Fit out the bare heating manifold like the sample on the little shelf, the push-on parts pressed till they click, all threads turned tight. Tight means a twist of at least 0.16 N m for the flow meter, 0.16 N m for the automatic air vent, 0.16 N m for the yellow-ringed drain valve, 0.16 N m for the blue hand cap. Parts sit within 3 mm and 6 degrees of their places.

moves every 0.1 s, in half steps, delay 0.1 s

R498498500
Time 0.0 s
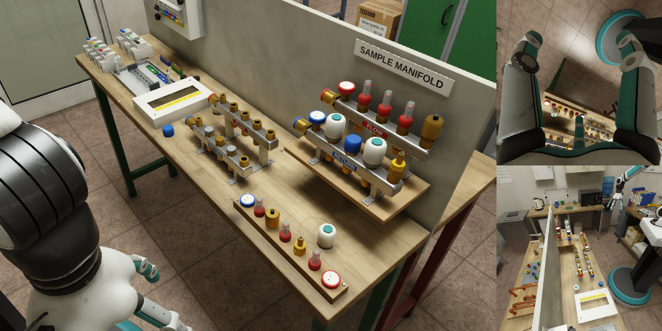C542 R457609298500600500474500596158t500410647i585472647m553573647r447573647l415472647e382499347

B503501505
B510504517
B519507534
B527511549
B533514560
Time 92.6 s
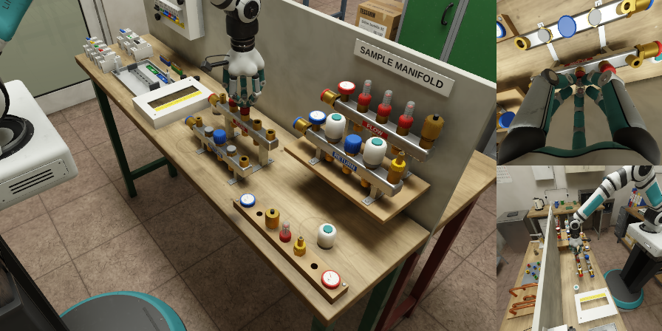C542 R495643476500600500546500589024t500480646i518494646m512516647r488516647l481494647e428519428

R499498497500392500500
R499498497500392500500
R499498497500392500500
R499498497500392500500
R499498497500390500500
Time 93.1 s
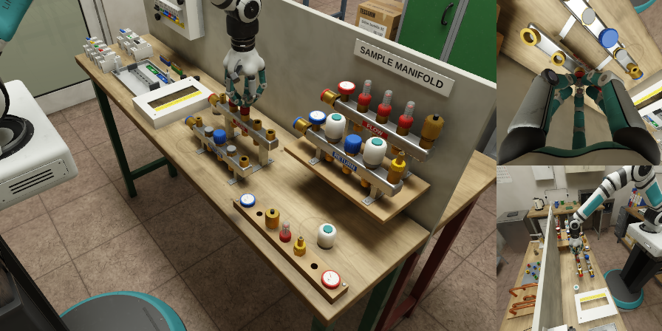C542 R495643476500600500451500587024t500480646i518494646m512516647r488516647l481494647e428519428

R499498497500390500500
R499496497500392500500
R499496497500392500500
R499498497500392500500
R499498497500392500500
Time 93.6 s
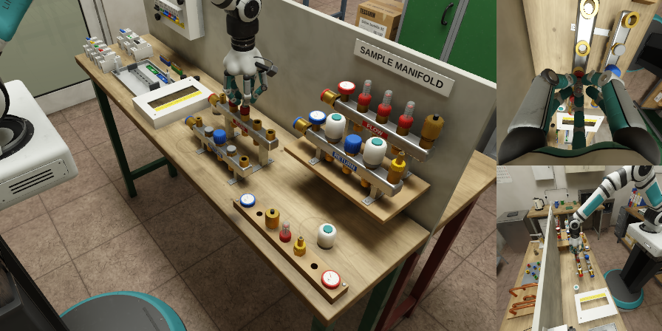C542 R495642476500600500400500506024t500480646i518494646m512516647r488516647l481494647e428519428

R499498497500420500500
R499498497500462500500
hold
hold
Rt500501500i499500500m499498500r501498500l502501500
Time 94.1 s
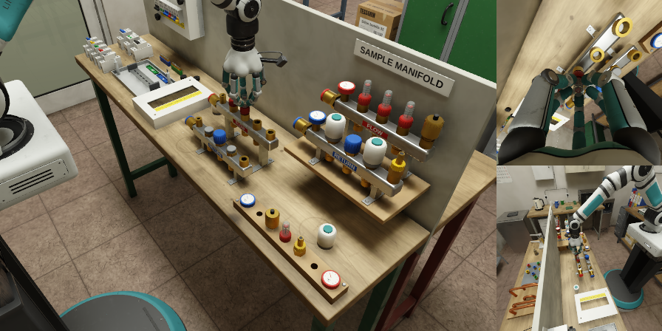C542 R495642476500600499408500460024t500480646i518494646m512516647r488516647l481494647e428519428

R501498498502502501500t500504500i496501500m497496500r503496500l505502500
R501498498502504501500
R500498496501510498500t500504500i496501500m497496500r503496500l505502500
R500498496501546498500t500504500i496501500m497496500r503497500l504501499
R499498497500584500500t500504500r501500500l501500499
R499498497500604500500t500502498i496501497m497496497r503495496l507502496
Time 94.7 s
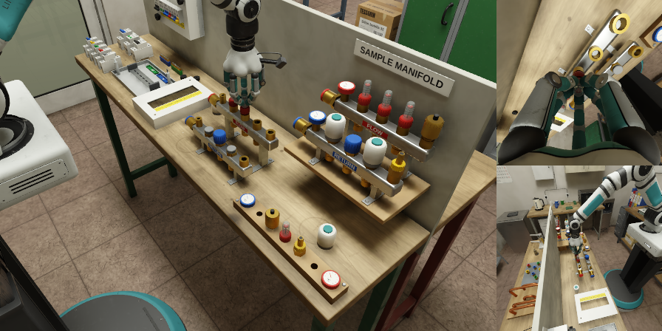C542 R495642476500600500403500474014t500485646i514495647m508512647r491512647l485495648e428519428

R500500496500608500500t500506496i491503494m493492493r506489493l513503493
R501498496500608500500t500509494i487505491m490489490r508485490l517504490
R501498496500608500500i489505493r507486491
R501496496500608500500m491490492l516503491
R501496496500608500500r506486491
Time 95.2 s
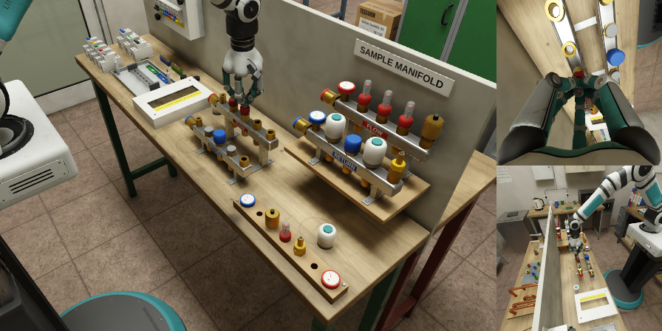C542 R494643476500600500424500565010t500486645i512496645m508510646r493512646l486497646e428519428

R501496496500608500500
R502496494500608500500
R502496494500608500500
R502496494500608500500
R500496494500608500500
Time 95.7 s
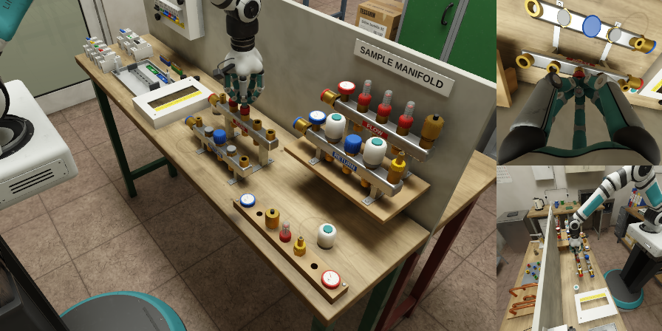C542 R494643476500600500513500599011t500487645i512496645m508510646r493512646l486497646e428519428

R500496494500610500500i489505493m490491491r505485491l515502491
R500496494500610500500
R500496494500608500500
R500496494500608500500
R500496494500608500500
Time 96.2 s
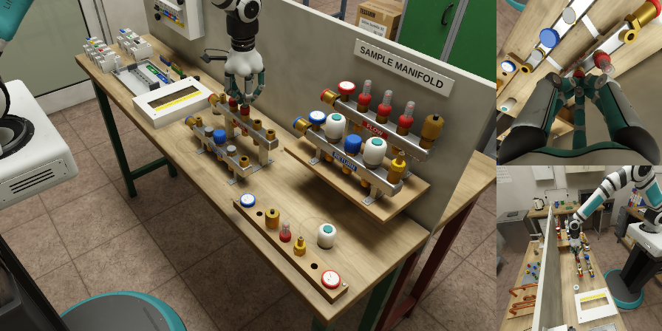C542 R495643476500600500590500543011t500486645i512496645m508510645r493512646l487496646e428519428

R500496494500608500500
R498496493500608500500m489491492r504485491
R498496493500608500500
R498496493500608500500
R498496493500608500500
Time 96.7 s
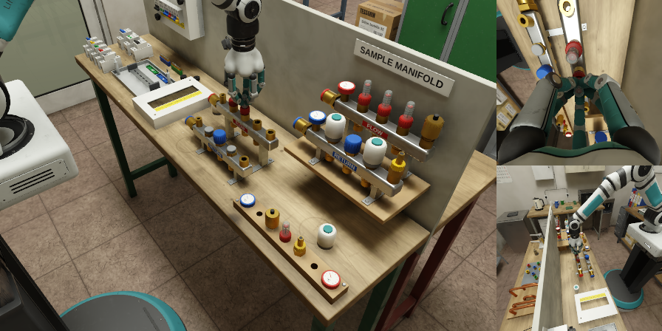C542 R495643476500600500586500449010t500486645i512496645m508510645r493511646l487496646e428519428

R498496493500608500500
R498496493500608500500i490506493m489492493r504485492l515502492
R498496495500610500500
R498496495500610500500
R498496495500608500500
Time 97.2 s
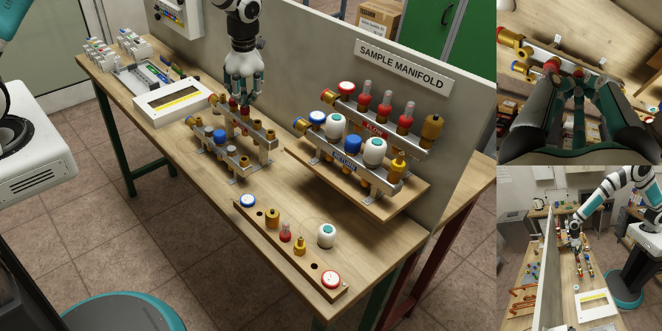C542 R495643476500600500504500400010t500486645i512496645m507510645r492511646l486495646e428519428

R497496497500606500500
R499496497500580500500
R499496497500538500500
R499496497500510500500t500508496i493504496m492494495r504488493l513503493
Rt500506496i495503497m494496496r503489494l511503494
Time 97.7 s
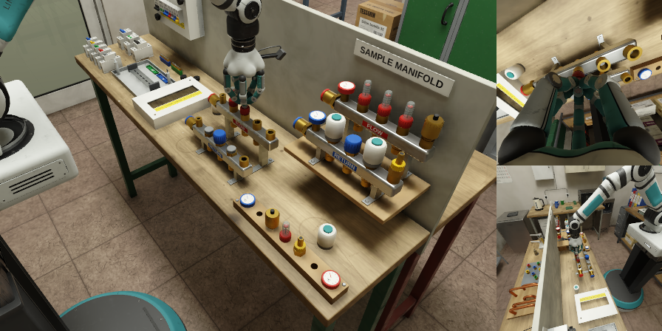C542 R495643476500600500434500425010t500486645i512496645m507510645r491510646l486495647e428519428

hold
Rl512503494
hold
hold
R499494497
Rm494495496l512504493
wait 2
Rt500505498i496502498m496497497r502493496l508503496
Rt500501499i499500499m499499499r501498499l502501499
R499496497500498500500t500499500i501500500m500501500r499500500l499500500
R499496497500490500500
R499496497500454500500t500499500i501500500m500501500r499500500
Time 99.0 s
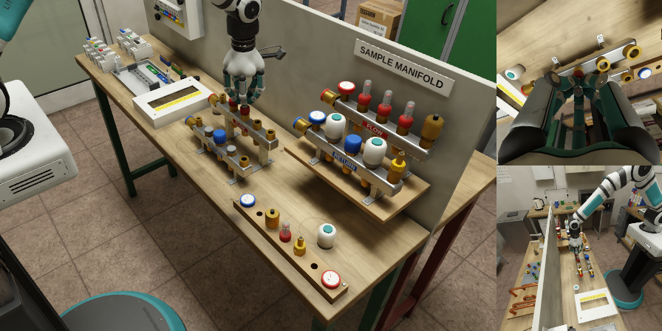C542 R495643476500600500435500424014t500484646i513496646m507511646r491512647l485494647e428519428

R499498497500416500500m501501500r499501500l499500500
R499498497500396500500t500497500i502499500m502502500r499502500l498499500
R499498497500392500500t500498500
R499498497500392500500
R499498497500392500500i502499500m502503500r499502499l498500499
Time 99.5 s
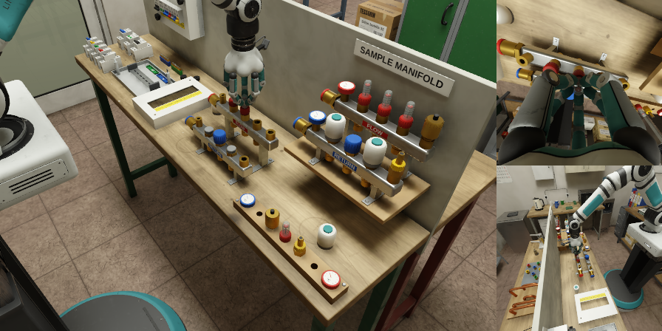C542 R495642476500600500509500400018t500481646i515495646m509513646r489513647l483494647e428519428

R499498497500392500500i503499500r499503499
R499498497502392501500t500499501i503499501m502502501r499503500
R499500497502392501500l499500500
R499498497500392500500
R499498497500392500500
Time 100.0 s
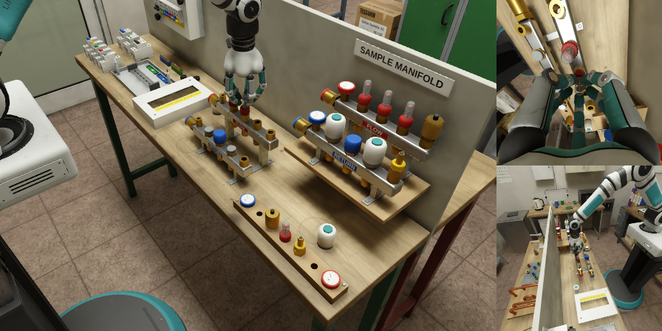C542 R495643476500600500588500453023t500480647i518494646m511516647r488516646l481494646e428519428

R499498497500392500500
R500498496500392500500
R499498497500392500500
R501498498500392500500
R501498498500392500500
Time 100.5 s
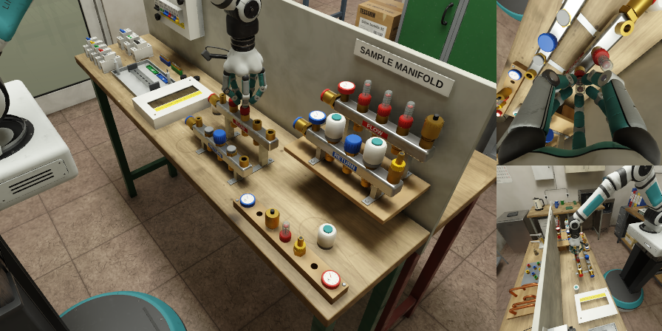C542 R495642476500600500587500549024t500480647i519494646m511516647r488516646l481494646e428519428

R499498497500392500500
R499498497500392500500
R499498497500392500500
R499498497500392500500
R499498497500392500500
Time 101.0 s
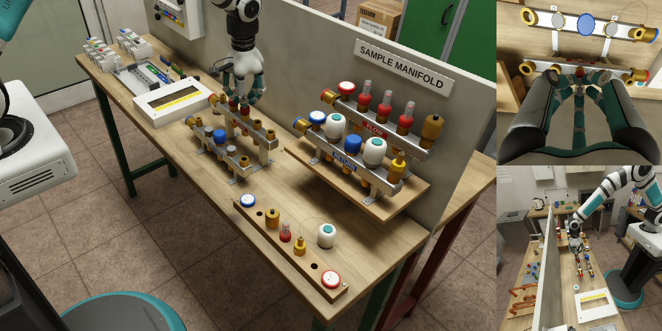C542 R495642476500600500507500600024t500480647i519494646m511516647r488516646l481494646e428519428

R499498497500392500500
R499498497500392500500
R499498497500394500500
R499498497500394500500
R499498497500392500500
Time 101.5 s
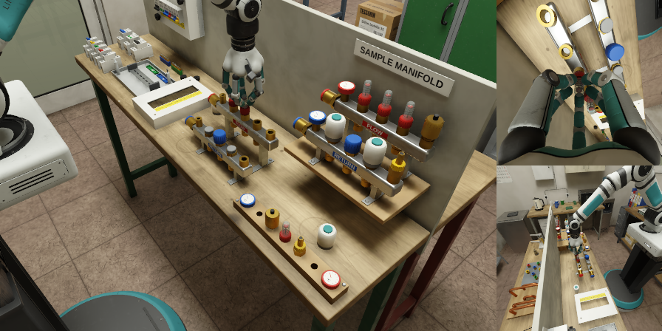C542 R495642476500600500421500561024t500480647i519494646m511516647r488516646l481494646e428519428

R499498497500392500500
R499498497502392501500
R499498497502392501500
R500498496500420500500
R500498496501462498500
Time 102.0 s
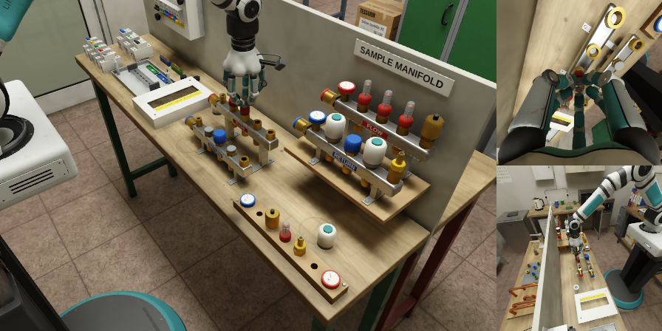C542 R495642476500600500405500469024t500480647i519494646m511516647r488516646l481494646e428519428

hold
hold
R501498498
R501498498500500500500
Rt500502500i498500500m498498500r501499500l501501500
Rt500505500i496501500m497495500r503497500l504502500
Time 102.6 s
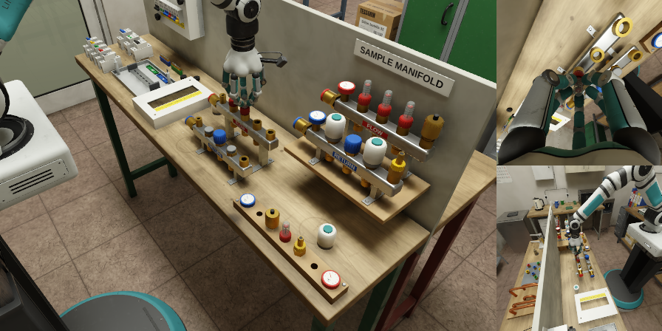C542 R495642476500600500408500461024t500480647i519494646m511516647r488516646l481494646e428519428

R499498497500502500500t500505500i495501500r503496500
Rt500505500i495502500m497495499r503496500l504501500
R499498497500512500500t500504500i496502500r503496500l505501500
R499500497500550500500t500502498i497501498m497497498r502498498l503501498
R499500497500588500500t500505496i493502495m495493495r504494495l508502495
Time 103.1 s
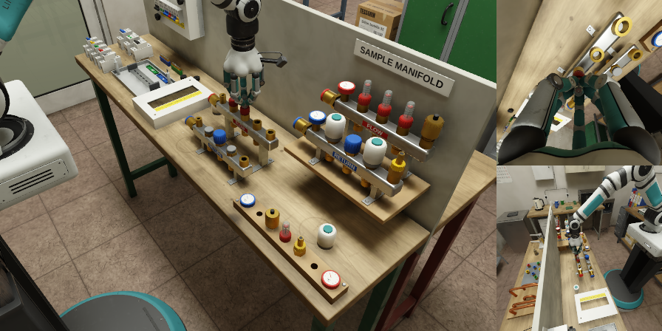C542 R495642476500600500407500464013t500485647i513496647m508511647r491513647l485495647e428519428

R499500497500606500500t500509494i489504492m491490492r506490492l512503492
R499498497500608500500t500510494i488505492m490488491r507488492l514503492
R499496497500608500500m490489492r506488493
R501496496500608500500i489505493
R501496496500608500500
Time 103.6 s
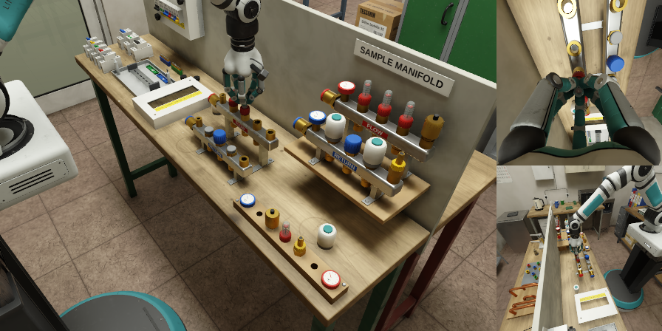C542 R495643476500600500414500551010t500487646i512496645m508509646r493512645l486496646e428519428

R501496496501608498500t500509495l513502492
R501496496501608498500
R501496496500608500500
R501496496500608500500
R502496494500608500500
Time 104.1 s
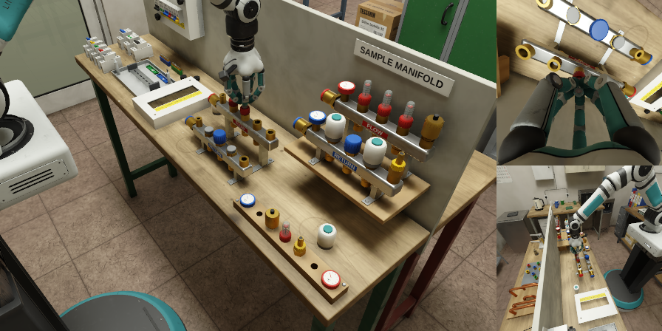C542 R494643476500600500495500600011t500487646i512496645m508510646r493512645l486497645e428519428

R502496494501608498500
R502496494500610500500
R500496494500610500500i490505494m489490491r505488493l513501493
R500496494500608500500
R500496494500608500500
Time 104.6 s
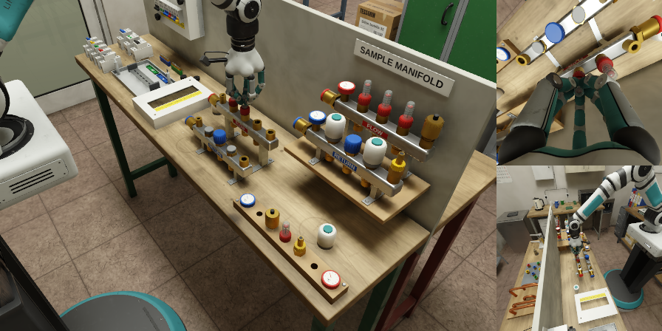C542 R495643476500600500581500558011t500487646i512496645m508510646r493512645l486496645e428519428

R500496494500608500500
R500496494500608500500
R498496493500608500500
R498496493500608500500
R498496493500608500500m488490491r504488493
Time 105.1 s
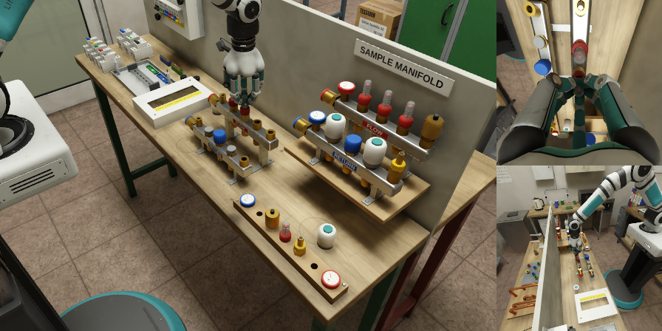C542 R495643476500600500596500473010t500486646i512496645m508509646r493512645l486496645e428519428

R498496493500608500500
R498496493500608500500
R498496495500608500500
R498496495500610500500
R498496495500610500500
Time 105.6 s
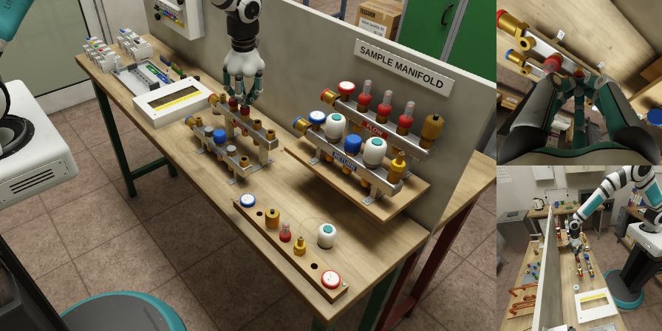C542 R495643476500600500521500402010t500486646i512496645m508509646r492511645l486496646e428519428

R498496495500608500500
R497496497500606500500
R497496497500576500500
R499496497500534500500
R499496497500508500500
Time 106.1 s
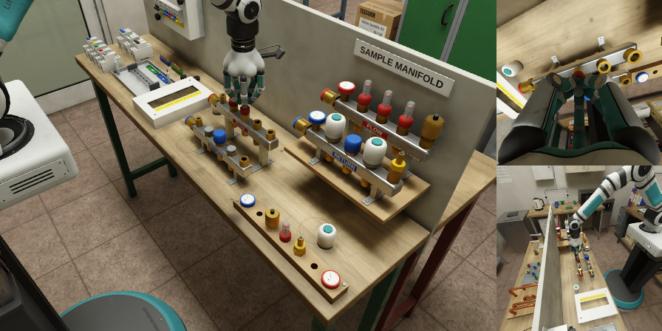C542 R495643476500600500436500423010t500486646i512496645m507509646r492511645l486495646e428519428

Ri492505495m490491492
Rt500506497i496503497m493495495r502493496l509500495
Rt500503499i498502499m497497498r501497499l504500498
R499496497500498500500t500500499i499500500m500499500r500499500l500501500
Rt500500499i500499500m500501500r500501500l499500500
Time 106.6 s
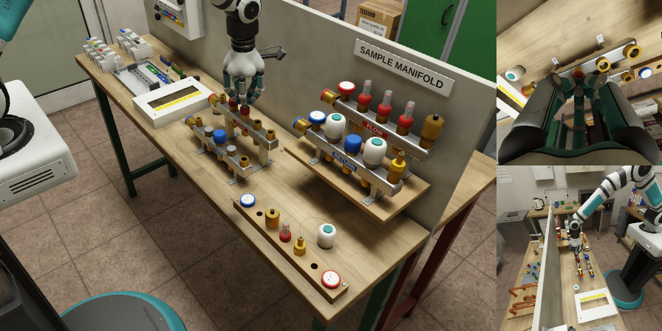C542 R495643476500600500433500426011t500486646i512496645m507510646r491512646l486495646e428519428

R499498497500496500500t500499499i500500499r500500499
R499498497500468500500i501500499m500501499r499501499l500500499
R499498497500426500500t500498500i502500499m501502499r499501499l499499499
R499498497500400500500t500497500i503499500m502502500r498502500l497499500
R499498497500394500500i503499500l497499500
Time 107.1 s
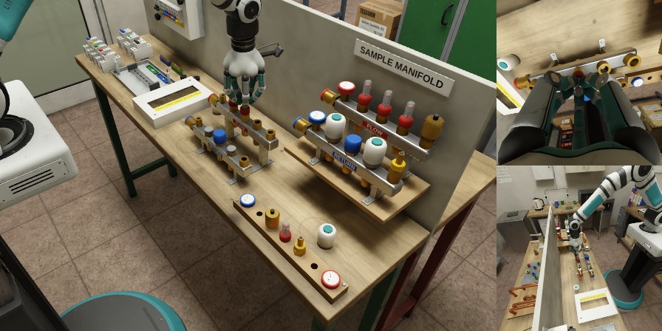C542 R495643476500600500455500411015t500484646i514495645m508512646r490513645l484494646e428519428

R499498497500394500500m502503500l498500500
R499498497500394500500i502499501r499501501
R499498497500394500500t500499501i502499501m502503501r499501501l500500501
R499498497500394500500i502499501
R499498497499394502500l500500501
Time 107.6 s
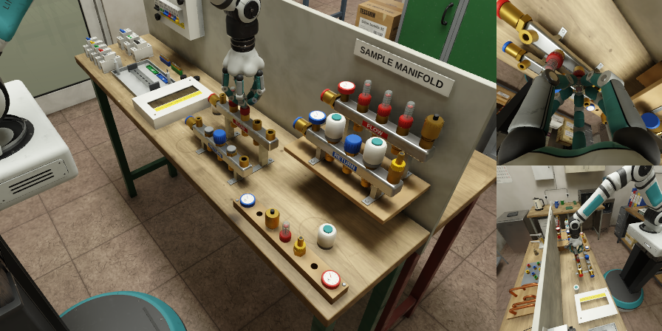C542 R495643476500600500549500413022t500481646i517494646m511515646r489515646l481494646e428519428

R499498497499394502500r500501500
R499498497500392500500
R500498496502392501500
R500498496500394500500
R501498498500394500500
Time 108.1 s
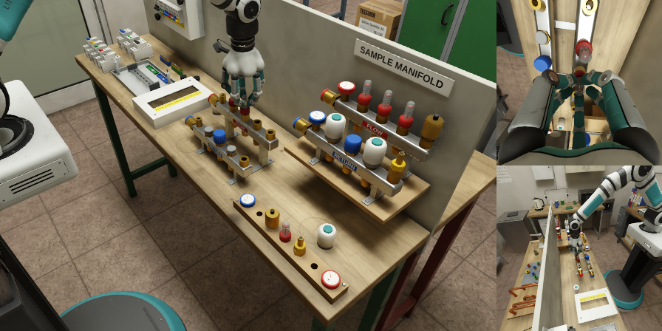C542 R495643476500600500598500482023t500480647i518494646m512516647r488516646l481494647e428519428

R498498499500394500500
R499498497500394500500
R499498497500394500500
R499498497500394500500
R499498497500394500500
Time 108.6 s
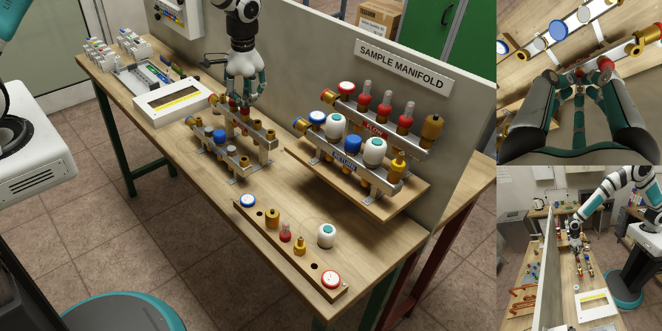C542 R495643476500600500563500578024t500480647i518494646m512516647r488516646l481494647e428519428

R499498497500392500500
R501498498500392500500
R501498498500394500500
R500498496500394500500
R500498496500394500500
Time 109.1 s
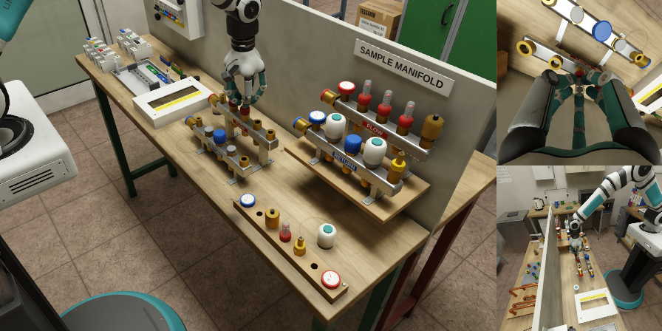C542 R495643476500600500470500596024t500480647i518494646m512516647r488516646l481494647e428519428

R499498497500394500500
R499498497500394500500
R499498497500392500500
R499498497500392500500
R499498497500394500500
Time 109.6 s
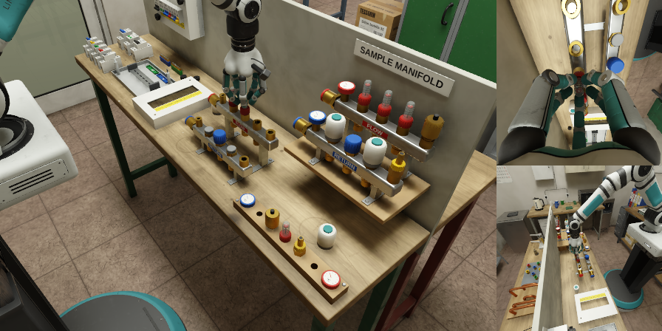C542 R495643476500600500404500529024t500480647i518494646m512516647r488516646l481494647e428519428

R499498497500410500500
R499498497500450500500
hold
hold
hold
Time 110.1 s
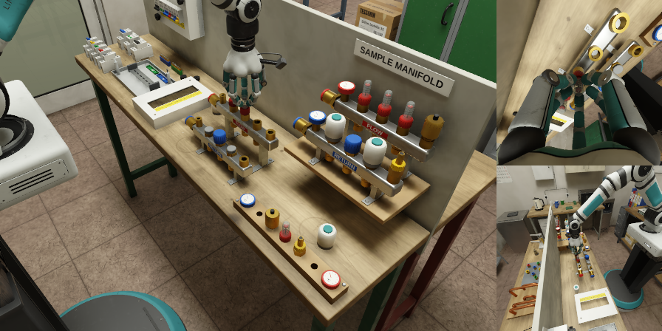C542 R495643476500600499405500468024t500480647i518494646m512516647r488516646l481494647e428519428

hold
R499500497
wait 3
Rt500503500i498501500m498497500r501498500l503501500
Rt500505500i496502500m497496500r503496500l505502500
R500498496502502501500t500505500m497495500l505502500
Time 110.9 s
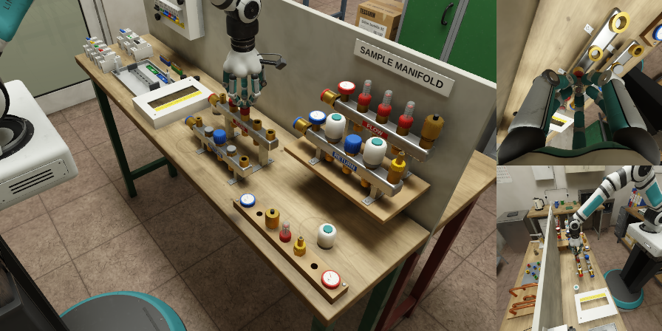C542 R495643476500600499405500469023t500481647i518494646m511516647r488516646l482494647e428519428

Rt500505500i496502500m497495500r503496500l506502500
R499498497500502500500t500505500i496501500m497496500r503496500l501500499
R499498497500510500500t500500499i496501500r500499500
R499500497500544500500t500506497i494502497m495493496r504494496l510503495
R499500497500582500500t500514491i484505489m488485487r511485488l521507488
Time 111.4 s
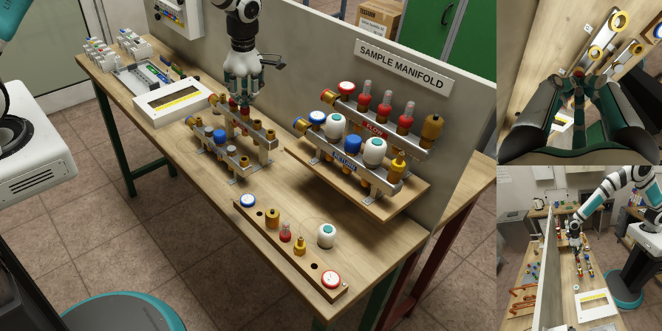C542 R495643476500600500404500472013t500485648i513496647m508511648r491512647l485495647e428519428

R501500498500602500500t500518489i480507485m485481483r514481484l526508484
R501498496500604500500t500520487i477508482m483478479r515478481l529508480
R500498496500604500500t500522485i474509478m480475475r517474477l532508475
R500498496500606500500t500524483i471510475m478473471r518472473l535508472
R500496496500606500500
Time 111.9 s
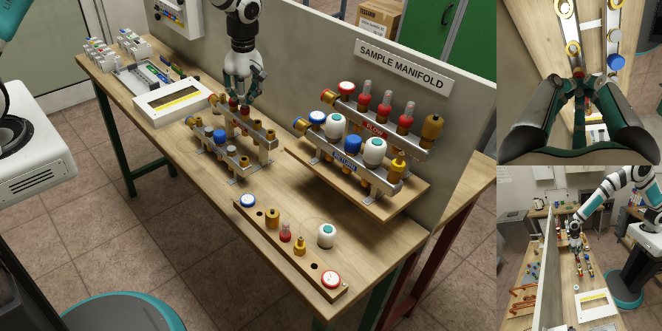C542 R495643476500600500416500555009t500488646i511496645m508509646r493511646l487497647e428520428

R501496496500606500500
R501496496500606500500i471511475l535507472
R501496496500606500500
R501496496500604500500
R501496496500604500500
